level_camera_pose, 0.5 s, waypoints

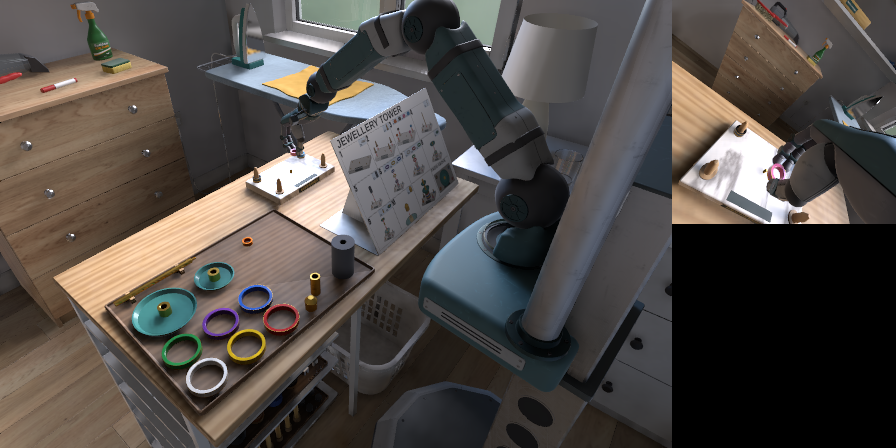R -120 587 1107, 0 100 -1, -65 1 76, 18, tips 15 30 124, 24 62 125, 7 63 125. Base. Camera 1534, 0 61 79, 100 0 0
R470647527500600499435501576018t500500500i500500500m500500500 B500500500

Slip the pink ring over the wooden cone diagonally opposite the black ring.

R489654547500600500447500585003t501510498i498496499m500497499
